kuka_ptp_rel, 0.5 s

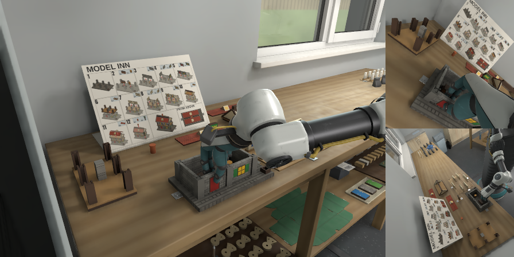R joints 33 -3 47 -41 -65 76, 584 -290 48, 3 -3 -100, 48 -87 4, 4, tips 14 37 124, 24 56 126, 6 56 126, -10 42 57, -22 41 51. Torso joints 463. Base. Camera 662 228 400, -5 -92 -40, -100 6 -2

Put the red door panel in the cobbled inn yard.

PTP_REL {A1 -0.04, A2 0.01, A3 0.19, A4 0.05, A5 -0.10, A6 -0.11}
GRIP(32.5)
SET_thumb({thumb_x -0.5, thumb_y -25.5, thumb_z 3.1})
SET_index({index_x 1.0, index_y 22.8, index_z 1.9})
SET_middle({middle_x -0.3, middle_y 20.3, middle_z 1.9})
SET_ring({ring_x 0.2, ring_y -2.3, ring_z 3.1})
SET_little({little_x -0.4, little_y -1.0, little_z 4.0})
